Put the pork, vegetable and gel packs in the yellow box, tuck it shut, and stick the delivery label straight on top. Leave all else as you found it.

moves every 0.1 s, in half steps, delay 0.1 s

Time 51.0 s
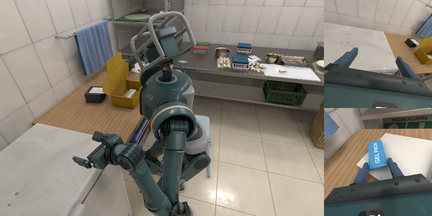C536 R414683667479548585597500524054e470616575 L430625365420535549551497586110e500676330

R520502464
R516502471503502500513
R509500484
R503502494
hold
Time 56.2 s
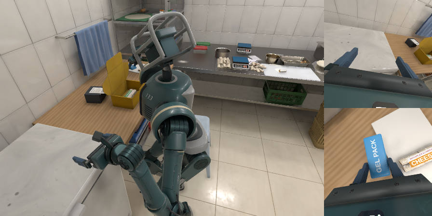C536 R427671638458584535564500577055e500596570 L430625365420535549551497586110e500676330

R521486454500462500500e559524489
R523488454500462500500e556528489
R525488452500462500500e550522486
R525486452500464500500e545522487
R529486451500464500500
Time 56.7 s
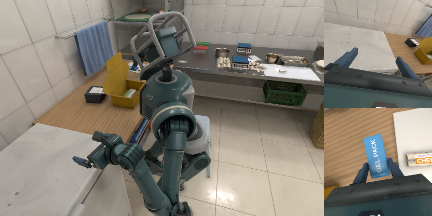C536 R433668624448584519534500594055e516601566 L430625365420535549551497586110e500676330

R533484449500462500500
R536484446500462500500
R536484446500464500500
R536484449499464499500
R535484450499464499500
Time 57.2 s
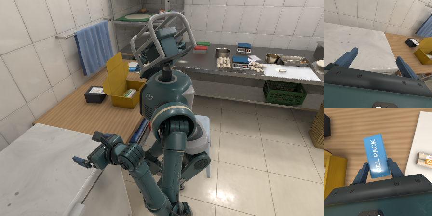C536 R442664610445584500499499600055e528606560 L430625365420535549551497586110e500676330

R528488458500468500500
R521490465500474500500e521538492
R518492468500478500500e520590499
R518494465500476500500e510618501 Le500500500
R521492457499470499500e500606500
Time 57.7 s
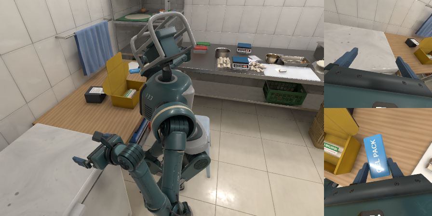C536 R449660598448584484471500596055e534617557 L429625365420535549551497586110e500676330

R517492445499464499500e492578500
R510492439501462499500e489554501
R501492433501464499500e490528502
R492496425499464499500
R482498422499462499500
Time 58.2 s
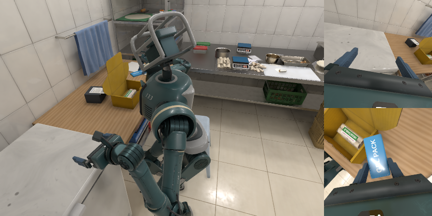C536 R453658583456584469441499581055e533636557 L430625365420535549551497586110e500676330

R474498422500462500500
R468500419499462501500
R464502415499464501500e470506521
R462502417500464500500e463506526
R462502420500464500500e455500529
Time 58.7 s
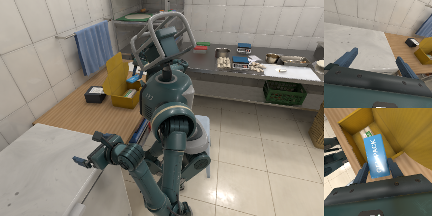C536 R445658561470584455417500555055e529637560 L430625365420535549551497586110e500676330

R465502425499466501500
R470502435499470501500
R482500457500480500500
R492500482
hold
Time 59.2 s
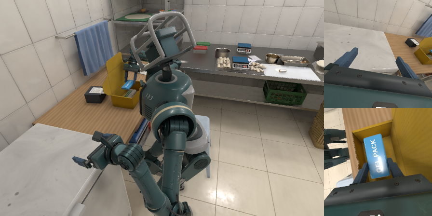C536 R437659542484584448404500529055e517635567 L429625365420535549551497586110e500676330

hold
R501502501
R500522500
R499544499
R497556500e508512494
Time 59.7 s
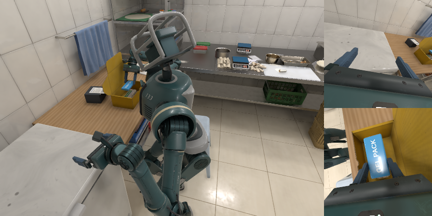C536 R437661542484584448404500529055e518636567 L430625365420535549551497586110e500676330

R497556500e505514494
R499542499
R500526500500500500512
R500514500
hold
